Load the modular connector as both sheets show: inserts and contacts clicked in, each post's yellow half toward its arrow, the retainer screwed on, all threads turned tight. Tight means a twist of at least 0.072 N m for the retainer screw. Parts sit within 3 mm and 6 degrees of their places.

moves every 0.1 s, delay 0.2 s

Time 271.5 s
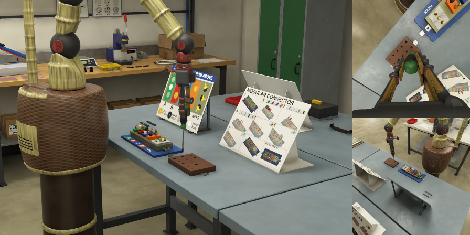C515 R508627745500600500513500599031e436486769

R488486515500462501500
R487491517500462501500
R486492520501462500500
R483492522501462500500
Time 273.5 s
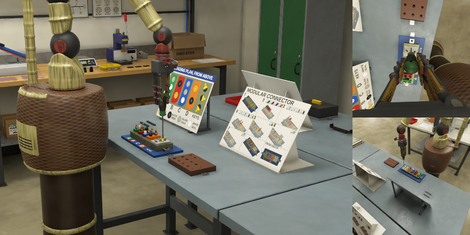C515 R485624777500600500425500434031e417475784

hold
hold
R500499501
R500500502
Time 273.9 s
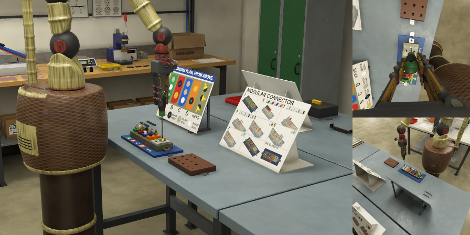C515 R485624777500600500426500433031e416476784

R499502502
R498503501
R498504500
R499504500500500499500
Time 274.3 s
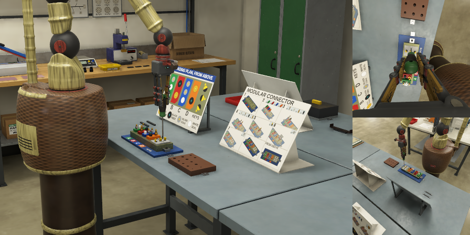C515 R485625777499600500426499433031e417476784

R499504500
R499503500
R499505500
R499498500
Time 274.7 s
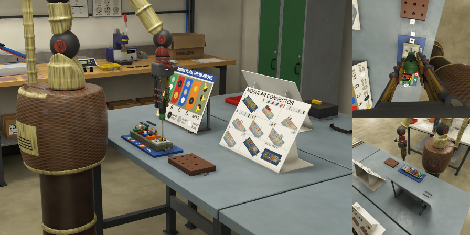C515 R485627777499600500426499433031e419477784

hold
hold
hold
hold
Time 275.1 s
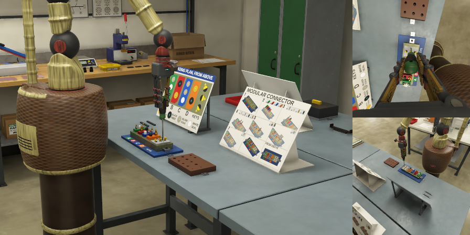C515 R485627777499600500426499433031e419477784

hold
R498500500
R499501500500502499500
R499501500500512499500
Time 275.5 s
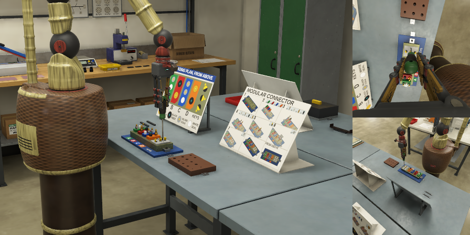C515 R485627777499600500426499433031e419477784

R499501500500525499500
R499501500500541499500
R499500500500553499500
R499501500500559499500
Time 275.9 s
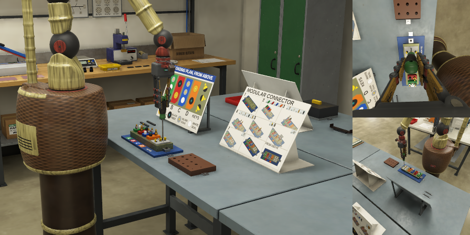C515 R486627777499600500412499453031e419477784

R499501500500560499500
R499501500500561499500
R499501499500561499500
R499501499500561499500
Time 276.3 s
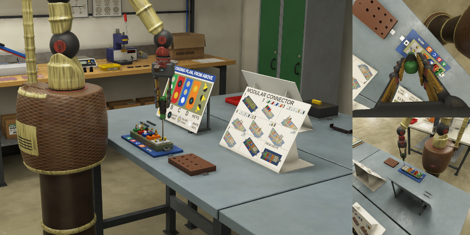C515 R486627777499600500406499533031e420477784

R498501499499558499500
R498501500499545499500
R498501500500530499500
R498501499500522499500
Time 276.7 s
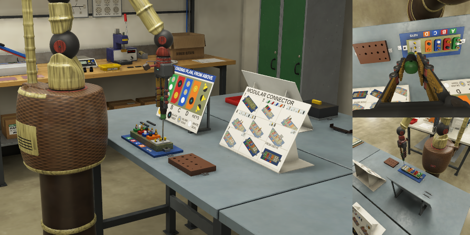C515 R486627777499600500461500592031e420477784

R498501499500520499500
R498501500500520499500
R498501500500523499500
R498501500500536499500
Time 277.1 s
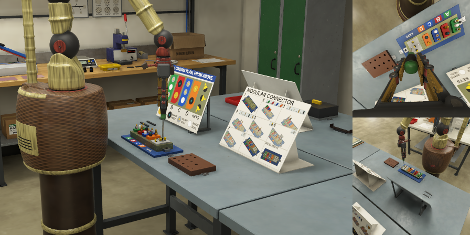C515 R486627777500600500492500600031e420477784

R498501499500551499500
R498501499500559499500
R498501500500560499500
R498501500499560499500
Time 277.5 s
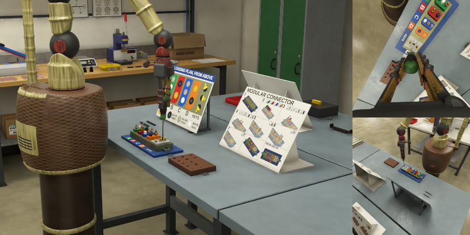C515 R486627777500600500547500588031e420477784

R498501500500561499500
R498501500500561499500
R498501500500561499500e498503500
R498501500500561499500
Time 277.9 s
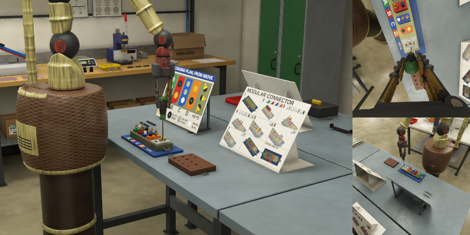C515 R486627776499600500598501522031e420477784

R497501500500559499500
R497501500500548499500
R498500501500536499500
R498499501500520499500
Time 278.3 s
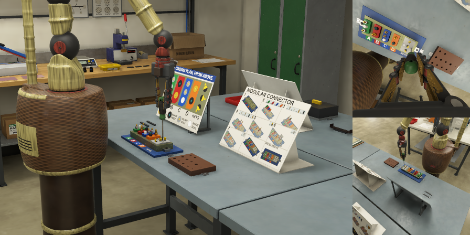C515 R485627776499600500582500443031e419477784

R498496500
R498494500
R499493500500498499500
R498495500500489500500
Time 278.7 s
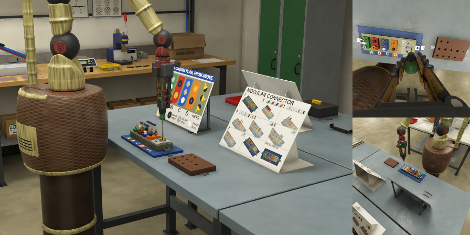C515 R485627777500600500566500425031e419477784

R498497500500476500500
R499499499500460500500
R499499499500447500500
R499498500500441500500
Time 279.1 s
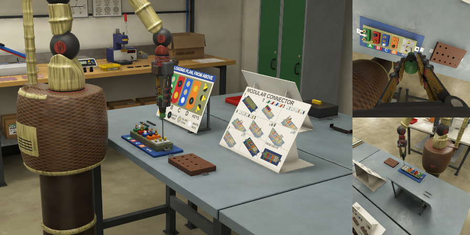C515 R486625777500600500582500442031e418476784

R499498500500440500500
R499498500500441500500
R499498500500441501500
R499498500500440501500
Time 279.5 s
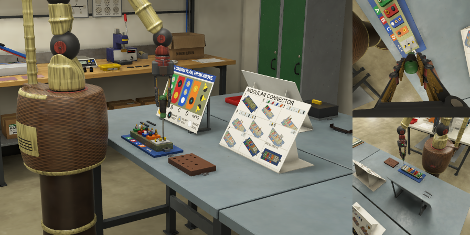C515 R486626777500600500598500521031e418476784

R499498500501440500500
R499498500501440500500
R498498500500440500500
R498498501500440500500
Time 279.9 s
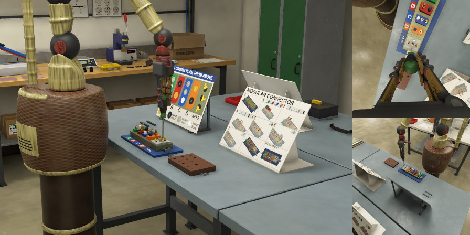C515 R486626777500600500548500588031e419476784

R499498501500440500500
R499498501501440500500
R498498500501440500500
R498498500500440500500
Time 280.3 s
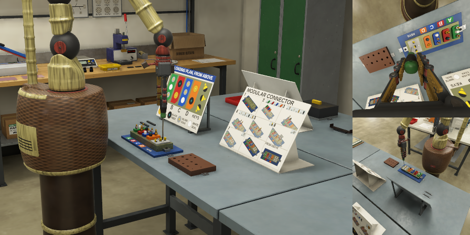C515 R486626777500600500465500594031e419476784

R498498500500440499500
R498499501500440500500
R498499500501441500500
R498498500500441500500
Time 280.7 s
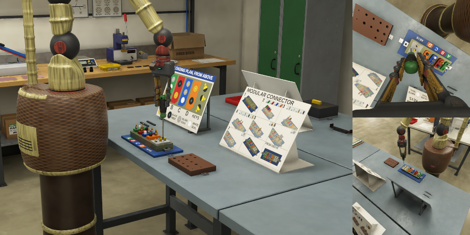C515 R486626777500600500406500535031e419476784

R498498500500442500500
R497498500500451500500
R497499500501465500500
R498500500501481500500
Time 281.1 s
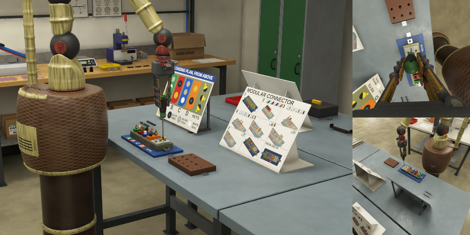C515 R486626777500600500411499455031e419476784

R498502500500493500500
R499503500
R499503500
hold
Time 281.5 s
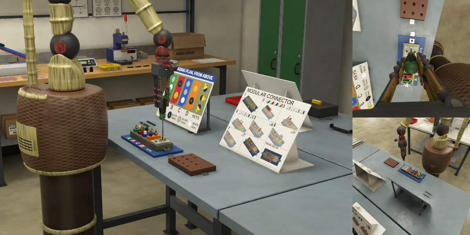C515 R485627777500600500424500435031e419476784

R498501500
R498501500500500499500
hold
R499501500500502499500
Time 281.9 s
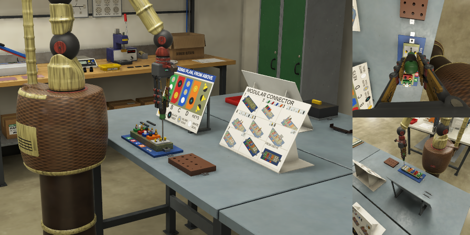C515 R485627777499600500424499435031e420476784

R499501500500512499500
R499501500500525499500
R499501500500541499500
R499501500500553499500
